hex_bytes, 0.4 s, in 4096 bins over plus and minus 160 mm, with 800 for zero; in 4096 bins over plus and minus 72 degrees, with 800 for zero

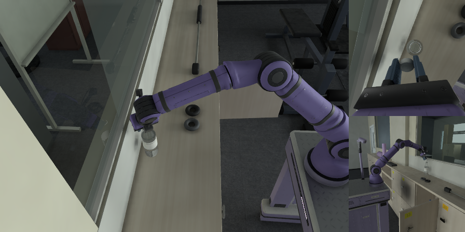R -170 792 703, -24 88 42, 90 3 44, 31. Camera 2023, -4 73 68, 100 6 0

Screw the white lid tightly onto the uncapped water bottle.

85E8C48AA7FA7D0801FFF
